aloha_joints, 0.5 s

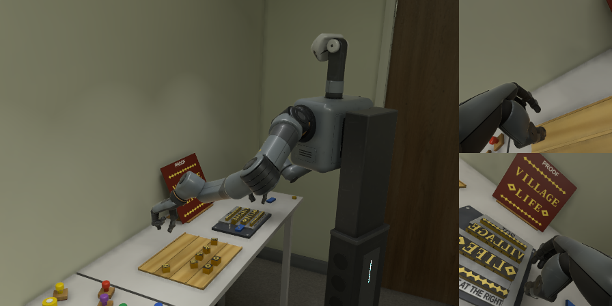R joints 33 46 -80 112 3 -58 76, 458 -40 875, 0 0 -100, 95 31 0, 37, tips 17 20 124, 26 73 125, 6 73 124, -13 40 67. L joints -44 63 5 118 14 -45 73, 366 530 934, 3 1 -100, -79 -61 -3, 16, tips 16 -24 123, 25 -68 125, 6 -44 75, -13 -40 66. Torso joints 789. Base. Camera -854 1256 1613, 73 -62 -27, -64 -77 2
[-0.767, 1.093, 0.080, 2.060, 0.247, -0.791, 1.268, 0.17, 0.016, -0.024, 0.123, 0.025, -0.068, 0.125, 0.006, -0.044, 0.075, -0.013, -0.040, 0.066, 0.568, 0.807, -1.398, 1.956, 0.045, -1.015, 1.330, 0.38, 0.017, 0.020, 0.124, 0.026, 0.073, 0.125, 0.006, 0.073, 0.124, -0.013, 0.040, 0.067, 0.789, 0.000, 0.000, 0.000]

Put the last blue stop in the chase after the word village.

[-0.768, 1.094, 0.083, 2.062, 0.248, -0.793, 1.268, 0.17, 0.016, -0.024, 0.123, 0.025, -0.069, 0.125, 0.006, -0.044, 0.074, -0.013, -0.040, 0.066, 0.563, 1.045, -1.320, 1.914, 0.173, -0.781, 1.269, 0.38, 0.017, 0.020, 0.124, 0.026, 0.074, 0.125, 0.006, 0.073, 0.124, -0.013, 0.040, 0.066, 0.789, 0.000, 0.000, 0.000]
